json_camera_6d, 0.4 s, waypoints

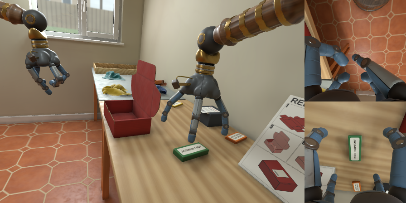R 146 80 613, -12 95 29, 27 -25 93, 191, tips 0 -106 179, 106 0 179, 0 105 179, -106 0 179. L -453 -46 758, 3 96 28, -51 25 -82, 15, tips 0 0 179, 34 0 132, 0 -34 132, -34 0 132. Base. Camera 380, 10 -94 -31
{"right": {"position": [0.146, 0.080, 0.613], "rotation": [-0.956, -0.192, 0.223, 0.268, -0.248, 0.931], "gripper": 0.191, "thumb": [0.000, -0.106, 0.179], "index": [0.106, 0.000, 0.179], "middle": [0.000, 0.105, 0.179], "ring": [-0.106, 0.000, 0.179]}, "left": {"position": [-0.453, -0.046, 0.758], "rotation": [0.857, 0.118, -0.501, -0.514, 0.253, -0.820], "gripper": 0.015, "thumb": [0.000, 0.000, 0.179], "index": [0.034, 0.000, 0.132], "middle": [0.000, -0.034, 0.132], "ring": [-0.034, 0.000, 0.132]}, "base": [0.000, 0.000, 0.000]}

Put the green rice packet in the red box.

{"right": {"position": [0.162, 0.089, 0.617], "rotation": [-0.958, -0.180, 0.223, 0.268, -0.280, 0.922], "gripper": 0.160, "thumb": [0.000, -0.093, 0.179], "index": [0.087, 0.000, 0.179], "middle": [0.000, 0.084, 0.179], "ring": [-0.087, 0.000, 0.179]}, "left": {"position": [-0.451, -0.047, 0.758], "rotation": [0.857, 0.118, -0.501, -0.514, 0.253, -0.820], "gripper": 0.014, "thumb": [0.000, -0.001, 0.178], "index": [0.034, 0.000, 0.132], "middle": [0.000, -0.035, 0.132], "ring": [-0.035, 0.000, 0.132]}, "base": [0.000, 0.000, 0.000]}
